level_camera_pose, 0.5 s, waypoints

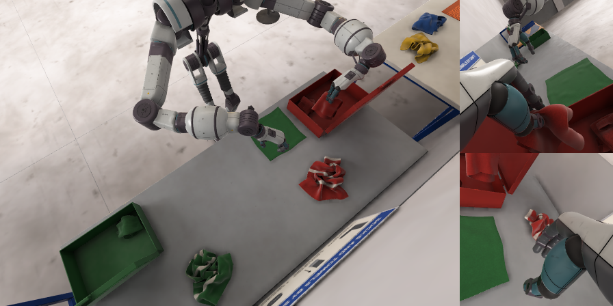R 138 974 490, 0 100 0, 99 0 -16, 56, tips 21 20 154, 30 96 154, 6 96 154. L 462 947 743, -19 97 -16, 77 25 59, 3, tips 19 -41 153, 32 -63 155, 6 -65 154. Base. Camera 1988, -6 90 42, 100 7 0
R534743372500600500599500484056t500500500i500500500m500500500 L615737436481597484577525559003t500500500i500500500m500500500 B500500500

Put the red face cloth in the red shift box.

R534744372i500500501m500500501 L611763431462589473572546551000t506465487i496523489m501511495
